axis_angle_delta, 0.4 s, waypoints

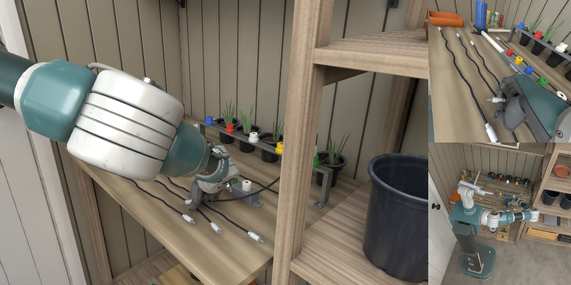R 484 -187 -1, -24 28 -93, 75 66 0, 0, tips 15 37 105, 24 56 107, 7 43 67, -10 40 59, -21 40 54. Base. Camera 113 -748 480, 57 71 -41, 78 -63 -2

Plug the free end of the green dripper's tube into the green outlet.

position: 0.0 0.0 0.0; thumb: 0.4 1.2 -0.6; index: -0.2 -1.3 -0.7; middle: 0.0 0.0 -0.3; ring: 0.0 0.1 -0.2; little: 0.0 0.1 -0.2
base: 0.0 0.0 0.0
